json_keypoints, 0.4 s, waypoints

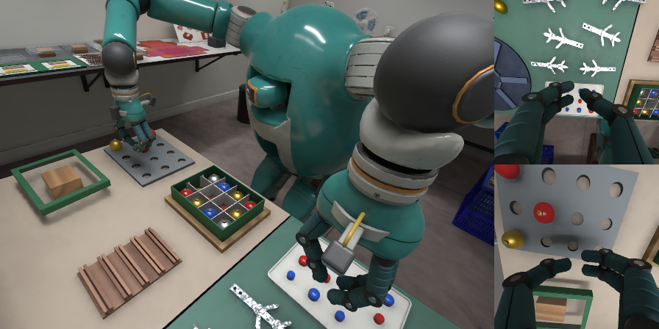R 468 -152 78, -1 -1 -100, -41 91 -1, 12, tips 0 -15 129, 12 14 130, -12 14 131. L 403 441 208, 0 0 -100, 21 -98 0, 7, tips 0 13 146, 12 -12 147, -12 -12 146. Base. Camera 601 502 478, -52 -63 -58, -81 58 10
{"right": {"points": [469.2, -150.8, 197.6, 475.0, -166.8, 77.7, 461.6, -137.3, 77.5], "thumb": [0.0, -15.4, 129.4], "index": [11.5, 14.1, 130.1], "middle": [-11.5, 14.2, 131.0]}, "left": {"points": [402.9, 440.9, 327.8, 405.7, 427.8, 207.8, 399.9, 454.6, 207.9], "thumb": [0.0, 12.8, 145.5], "index": [11.5, -11.6, 147.0], "middle": [-11.5, -11.7, 146.2]}, "base": [0.0, 0.0, 0.000]}

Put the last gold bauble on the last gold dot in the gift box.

{"right": {"points": [501.8, -257.1, 192.9, 507.4, -272.7, 73.0, 494.0, -243.1, 72.9], "thumb": [0.0, -14.8, 129.4], "index": [11.5, 14.2, 130.0]}, "left": {"points": [402.9, 440.9, 328.2, 405.6, 427.9, 208.2, 400.0, 454.5, 208.2], "thumb": [0.0, 13.0, 145.5], "index": [11.5, -11.5, 147.0], "middle": [-11.5, -12.0, 146.2]}, "base": [-0.2, -0.1, 0.000]}
